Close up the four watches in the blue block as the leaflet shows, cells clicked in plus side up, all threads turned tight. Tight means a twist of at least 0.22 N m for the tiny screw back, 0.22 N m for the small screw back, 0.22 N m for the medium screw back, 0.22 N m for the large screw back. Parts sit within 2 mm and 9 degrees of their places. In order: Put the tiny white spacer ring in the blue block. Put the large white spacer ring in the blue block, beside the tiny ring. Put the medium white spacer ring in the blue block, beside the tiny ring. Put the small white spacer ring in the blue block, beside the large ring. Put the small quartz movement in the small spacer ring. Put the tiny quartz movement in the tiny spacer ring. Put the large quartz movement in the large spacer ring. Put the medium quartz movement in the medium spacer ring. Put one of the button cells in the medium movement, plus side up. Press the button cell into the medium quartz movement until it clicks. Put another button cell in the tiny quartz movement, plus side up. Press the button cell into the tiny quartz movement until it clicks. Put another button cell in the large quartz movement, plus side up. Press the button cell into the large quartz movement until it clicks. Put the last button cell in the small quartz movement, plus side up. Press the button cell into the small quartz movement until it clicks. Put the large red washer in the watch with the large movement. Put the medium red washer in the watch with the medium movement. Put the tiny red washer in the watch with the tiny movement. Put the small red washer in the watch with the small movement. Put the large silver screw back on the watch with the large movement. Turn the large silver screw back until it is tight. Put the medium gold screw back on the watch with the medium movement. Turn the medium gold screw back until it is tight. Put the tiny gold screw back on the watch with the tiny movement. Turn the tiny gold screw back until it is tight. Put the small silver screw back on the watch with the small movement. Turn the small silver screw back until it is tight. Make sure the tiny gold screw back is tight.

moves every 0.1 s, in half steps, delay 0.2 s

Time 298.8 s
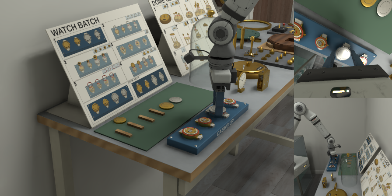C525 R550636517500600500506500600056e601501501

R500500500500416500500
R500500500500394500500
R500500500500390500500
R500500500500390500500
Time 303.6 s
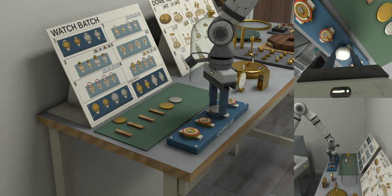C525 R550636517500600500469500595048e601501501

R500500500500522500500
hold
hold
R500500500500502500510
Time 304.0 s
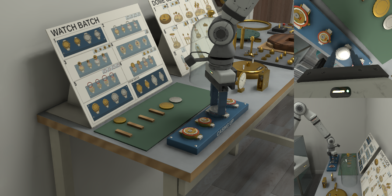C525 R550636517500600500480500598048e601501500

R500500500500502500508
hold
hold
hold
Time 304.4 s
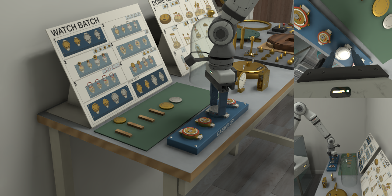C525 R550636517500600500481500598056e601501501

hold
R500486500
R498474502500494500496
R487474508500468500500
R474484517500436500500
R460492525500408500500
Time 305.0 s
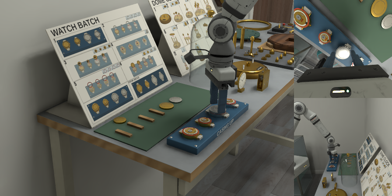C525 R549633517500600500480500598051e603500500

R452494530498392500500
R447498534498386500500
R445500533500384500500
R445504533500382500500
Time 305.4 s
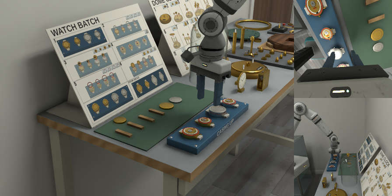C525 R542631522500600500429500570051e600502502

R447504534500382502500
R447508534498384502500
R448510532498384500500
R448514532500384500500
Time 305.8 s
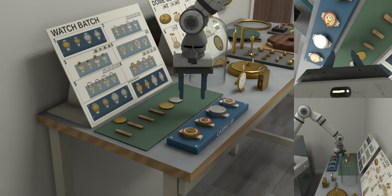C525 R531632529500600500400500494051e594508506

R450516532500384502500
R456520529500388502500
R463524523500392500500
R474524515500406500500
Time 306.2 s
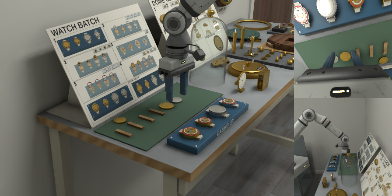C525 R520634536500600500437500422051e586515510

R485518508500426502500
R494510503500458502500
R498502502500484500500
R500500500
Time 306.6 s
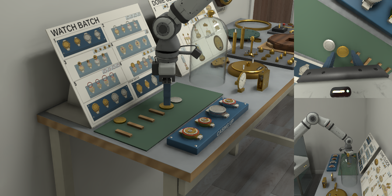C525 R514639540500600500499500400051e582522513

hold
hold
hold
R502512500
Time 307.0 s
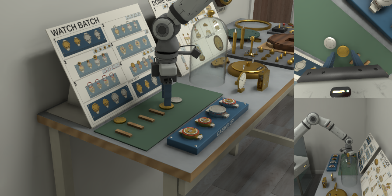C525 R514639540500600500506500400051e581522513

R502522500
R500522500
R500514500
hold
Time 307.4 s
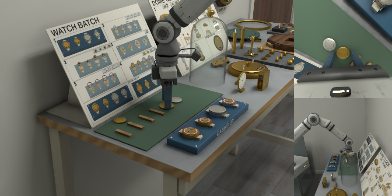C525 R515642540500600500506500400051e580523513

hold
hold
R500500500500500500460
R500500500500500500460
R500500500500500500460
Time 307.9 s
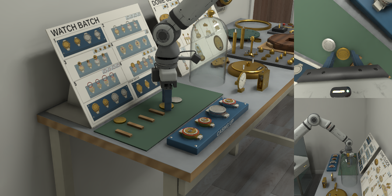C525 R514643540500600500506500400051e580524513

R500500500500500500460
R500498500500500500490
R500498500500500500490
R500500500500500500490
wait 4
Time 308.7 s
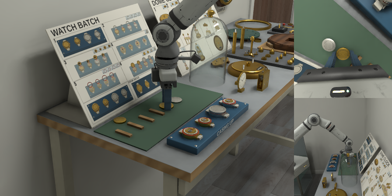C525 R514644540500600500506500400044e580524513

hold
R500486498
R501472496500494500500
R504462488500470502500
R507458475500440502500
R512460453500414500500
R516462436500400500500
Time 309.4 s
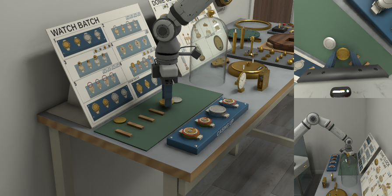C525 R515639539500600500515500401044e582521512

R518470426498394500500
R520476424498392500500
R520484422500392500500
R520488420500392500500
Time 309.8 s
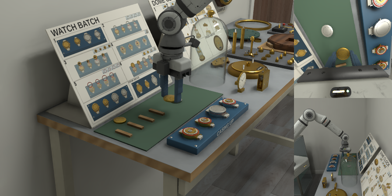C525 R517631527500600500573500432044e586514505

R520492420498392500500
R520496420498392500500
R520498422498392500500
R520498422500392500500
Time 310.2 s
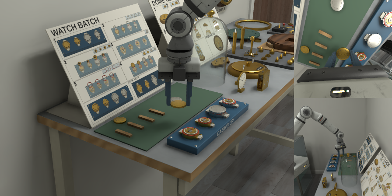C525 R521629513500600501600500494044e590509496

R517502428498396500500
R517504434498402500500
R512508451498414500500
R508506467500430500500
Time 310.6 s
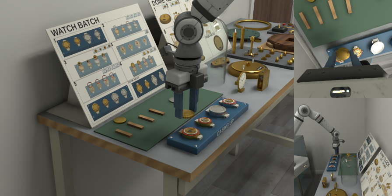C525 R525629495500600500569500572044e592506489

R504504484500460500500
hold
hold
R500500500498500500500
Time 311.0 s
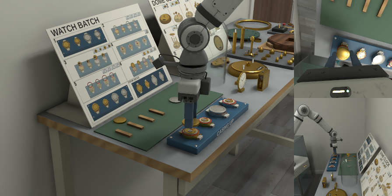C525 R526630487500600501527499596044e593506485

hold
R500500500500500500500
hold
hold
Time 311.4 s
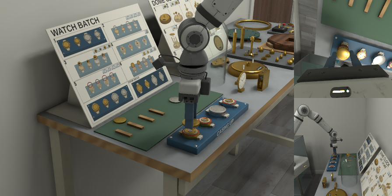C525 R527630487500600500526500597044e592506485

R500508500
R500518500
R500522500
R500518500
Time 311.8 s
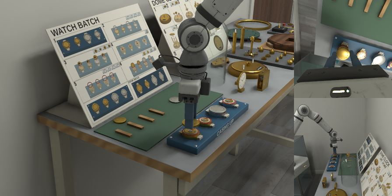C525 R526631487500600500526500597044e592506485

R500512500
R500508500
R500508500
R502506500
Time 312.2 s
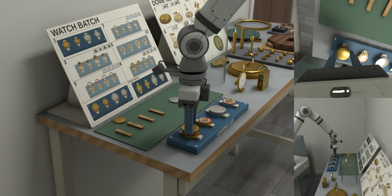C525 R526635487500600500526500597044e590508485

R502504500
hold
hold
R500502500500546500500
R500502500500592500500
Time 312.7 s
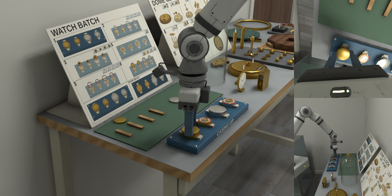C525 R526636487500600500526500597044e589508485

R500502500500614500500
R500502500502616500500
R500502500502616500500
R500502500502616498500
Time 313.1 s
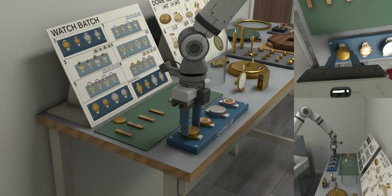C525 R527636487500600500570500571044e589508485

R500502500500616498500
R500502500500616500500
R500502500500616500500
R498502500500618500500
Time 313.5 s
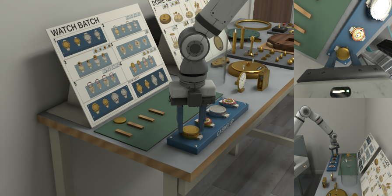C525 R527636487500600500600500497044e590508485

R498502500502618500500
R498502500502616500500
R498502500502616500500
R498502502502616500500
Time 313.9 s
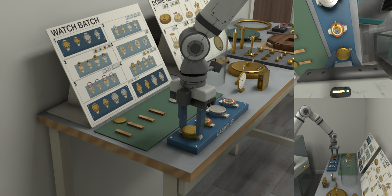C525 R527636487500600500565500424044e590508485

R498502502502616500500
R498502502502616500500
R498502502502616500500
R498502502502616500500
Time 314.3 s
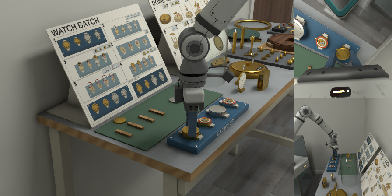C525 R527636487500600500488500401044e589508485

R498502502504616501500
R498502502504616499500
R498502502502616498500
R500502502500616500500
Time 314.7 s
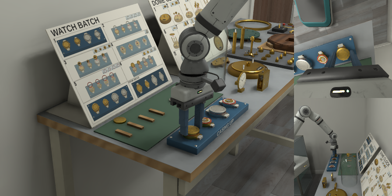C525 R527636486500600499419499442044e590508485

R500502502502616500500
R500502502502616500500
R500502502502616500500
R500502502502616500500
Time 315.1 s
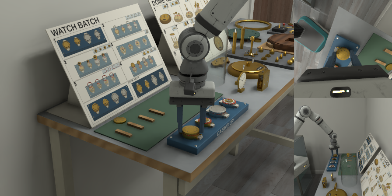C525 R527636486500600500402500520044e590508485

R500502502502616500500
R500502502502608500500
R500502502500570500500
R500502502500528500500
